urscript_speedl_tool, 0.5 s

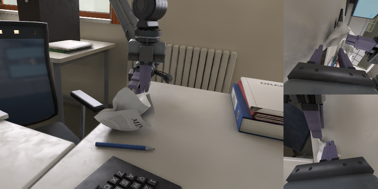R 22 193 567, 2 100 1, 100 -2 -5, 1. L -7 238 619, -25 31 -92, -9 -95 -29, 51. Base. Camera 291, 3 36 93, 100 -7 0

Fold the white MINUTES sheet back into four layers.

speedl(in_tool([0.000, 0.000, -0.004, 0.00, 0.00, 0.00]), a=5) # right
rq_move(255) # right
speedl(in_tool([0.000, 0.000, 0.000, 0.00, 0.00, 0.00]), a=5) # left
rq_move(117) # left
set_base([0.000, 0.000, 0.000])
